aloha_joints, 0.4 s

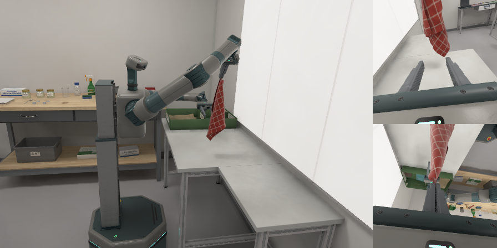R joints 132 32 -98 69 146 -88 137, 608 -103 1331, 0 62 -79, -100 1 0, 2. L joints 76 53 -76 97 145 -53 -70, 620 120 1003, 0 -95 -31, -100 0 0, 60. Torso joints 611. Base. Camera 43 -1658 1536, 21 93 -31, 98 -21 4
[1.329, 0.931, -1.319, 1.685, 2.537, -0.918, -1.221, 0.47, 2.296, 0.553, -1.706, 1.196, 2.555, -1.541, 2.399, 0.01, 0.611, 0.000, 0.000, 0.000]

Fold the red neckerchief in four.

[1.325, 0.953, -1.328, 1.760, 2.509, -0.807, -1.171, 0.47, 2.284, 0.570, -1.701, 1.206, 2.555, -1.503, 2.409, 0.00, 0.611, 0.000, 0.000, 0.000]
